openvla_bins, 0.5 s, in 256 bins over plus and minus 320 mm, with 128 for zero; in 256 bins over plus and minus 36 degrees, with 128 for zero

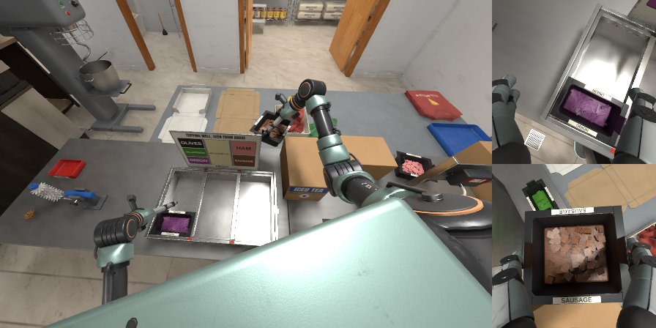R 130 -196 777, -43 26 86, 52 -71 47, 126, tips 0 -82 141, 12 81 142, -12 83 140. L -376 185 659, -17 4 99, 95 -27 17, 126, tips 0 89 136, 12 -88 137, -12 -88 138. Base. Camera 1689, 0 -55 -83

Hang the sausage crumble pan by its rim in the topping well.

128 128 128 128 128 128 255 128 128 128 128 128 128 128 127 128 128 128 128 128 128 128 255 128 128 128 128 128 128 128 128 128 134 177 73
